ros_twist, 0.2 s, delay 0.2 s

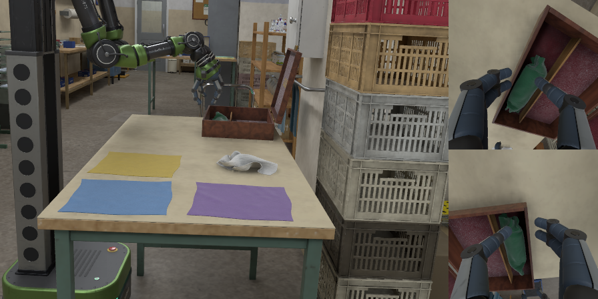R 567 4 994, 0 1 -100, -100 4 0, 37, tips 0 -28 146, 12 27 147, -12 27 146. L 571 238 995, 0 1 -100, 95 32 0, 37, tips 0 28 146, 12 -27 147, -12 -27 147. Base. Camera 658 -1931 1286, 0 97 -25, 100 2 5

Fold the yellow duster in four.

right_twist: {linear: {x: -0.134, y: -0.078, z: 0.045}, angular: {x: 0.00, y: 0.00, z: 0.00}}
right_gripper: {position: 0.040}
right_thumb: {thumb_x: 0.000, thumb_y: -0.006, thumb_z: 0.000}
right_index: {index_x: 0.000, index_y: 0.000, index_z: 0.000}
right_middle: {middle_x: 0.000, middle_y: 0.000, middle_z: 0.000}
left_twist: {linear: {x: -0.136, y: -0.144, z: 0.044}, angular: {x: -0.03, y: 0.00, z: -0.26}}
left_gripper: {position: 0.041}
left_thumb: {thumb_x: 0.000, thumb_y: 0.005, thumb_z: 0.000}
left_index: {index_x: 0.000, index_y: 0.000, index_z: 0.000}
left_middle: {middle_x: 0.000, middle_y: -0.006, middle_z: 0.000}
cmd_vel: {linear: {x: 0.000, y: 0.000}, angular: {z: 0.00}}
